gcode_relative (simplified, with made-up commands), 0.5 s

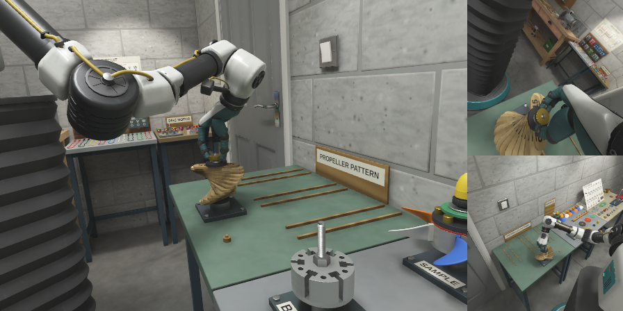R 400 -337 152, 0 0 -100, 5 100 0, 30, tips 15 22 124, 24 67 126, 6 67 125, -10 40 66, -21 39 60. Base. Camera -148 -867 322, 74 63 -22, 64 -77 -7

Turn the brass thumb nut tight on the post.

G91 G1 X-2.2 Y-0.5 Z0.1 A-0.5 B0.5 C-49.3 S9.5
M100 (thumb) 5.3 44.4 -18.9
M100 (index) -3.6 -22.0 -9.0
M100 (middle) -0.7 -19.3 -10.2
M100 (ring) 0.0 -0.1 -2.6
M100 (little) 0.5 0.1 -2.5
